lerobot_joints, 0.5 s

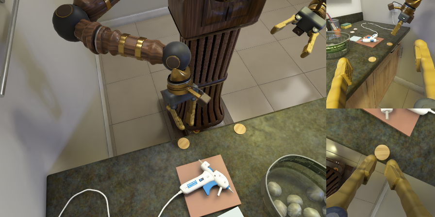R joints 82 61 91 119 60 74 49, 490 -274 1007, 43 -1 -90, 20 -97 11, 15. L joints 126 39 8 142 104 -61 -10, 366 101 1102, 50 -86 -7, -82 -50 26, 100. Torso joints 481. Camera 743 -371 1566, -49 7 -87, 26 96 -7
{"right_j1.pos": 82.0, "right_j2.pos": 61.5, "right_j3.pos": 90.7, "right_j4.pos": 119.2, "right_j5.pos": 60.1, "right_j6.pos": 73.5, "right_j7.pos": 49.2, "right_grip.pos": 15, "left_j1.pos": 126.2, "left_j2.pos": 39.3, "left_j3.pos": 7.9, "left_j4.pos": 141.8, "left_j5.pos": 103.7, "left_j6.pos": -60.6, "left_j7.pos": -10.1, "left_grip.pos": 100, "t1.pos": 481.2}

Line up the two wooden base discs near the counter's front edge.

{"right_j1.pos": 75.8, "right_j2.pos": 55.2, "right_j3.pos": 86.0, "right_j4.pos": 108.3, "right_j5.pos": 52.9, "right_j6.pos": 64.4, "right_j7.pos": 49.3, "right_grip.pos": 15, "left_j1.pos": 126.2, "left_j2.pos": 39.4, "left_j3.pos": 7.9, "left_j4.pos": 141.8, "left_j5.pos": 103.7, "left_j6.pos": -60.6, "left_j7.pos": -10.1, "left_grip.pos": 100, "t1.pos": 481.2}
